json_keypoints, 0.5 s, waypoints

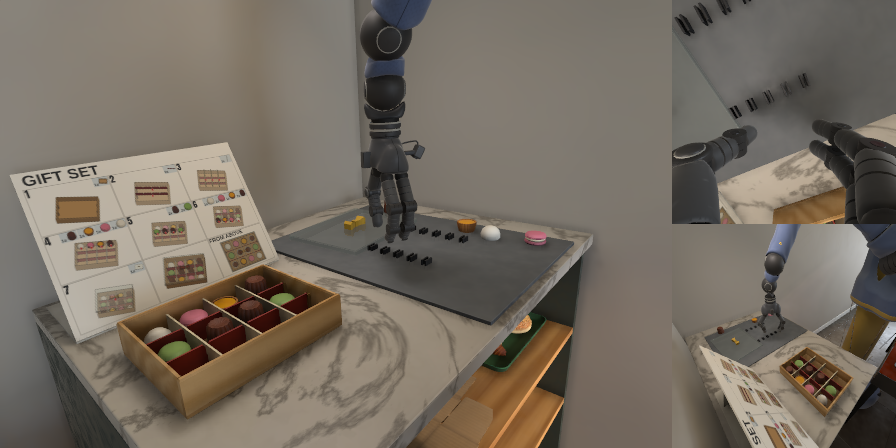R 52 -883 958, 1 0 -100, -11 99 0, 70, tips 0 -47 177, 15 46 178, -15 46 178. Base. Camera 308 -107 1225, -18 -94 -30, -98 21 -6
{"arm": {"points": [50.9, -882.7, 1077.8, 56.9, -927.8, 958.0, 47.1, -838.2, 957.7], "thumb": [0.0, -47.0, 176.6], "index": [15.2, 45.6, 177.9], "middle": [-15.2, 45.7, 178.2]}, "base": [0.0, 0.0, 0.000]}

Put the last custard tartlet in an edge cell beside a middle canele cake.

{"arm": {"points": [-124.2, -975.2, 1075.1, -137.9, -1019.3, 955.4, -109.7, -933.1, 954.8], "thumb": [0.0, -47.5, 176.6], "index": [15.2, 46.0, 177.9], "middle": [-15.2, 46.1, 178.2]}}
